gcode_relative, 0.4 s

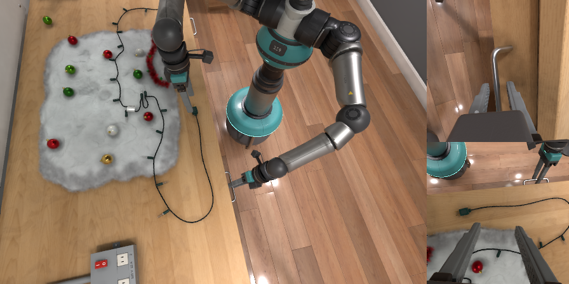R 487 -121 332, 2 22 -97, 83 54 14, 56. L 574 133 36, 41 -41 -81, 57 -58 58, 28. Camera 779 129 935, -33 -17 -93, -55 83 4

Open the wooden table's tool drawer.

T2 G91 G1 X0.3 Y-0.4 Z-0.7
